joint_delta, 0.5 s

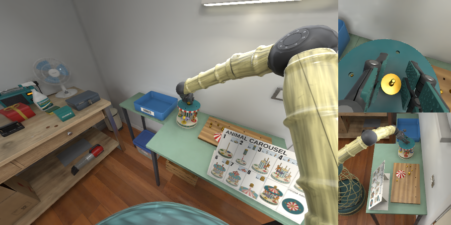R joints 122 1 42 86 80 53 104, 925 71 221, 66 -18 -73, -26 -97 1, 31. Torso joints 670. Camera 133 23 711, 76 21 -62, 27 -96 0

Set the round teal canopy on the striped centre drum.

R497494492499498493508469
